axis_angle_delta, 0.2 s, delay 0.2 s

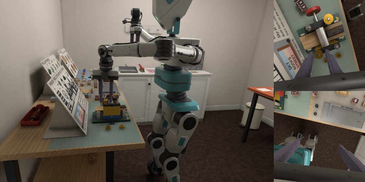R 262 -216 1196, 0 0 -100, 0 -100 0, 128. L 528 200 970, 0 0 -100, -96 30 0, 40. Base. Camera 655 1122 1327, -29 -91 -31, -96 29 5

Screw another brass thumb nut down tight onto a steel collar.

left position: 0.0 0.0 0.0; rotation: 0.01 0.00 1.00 55.2
base: 0.0 0.0 0.0
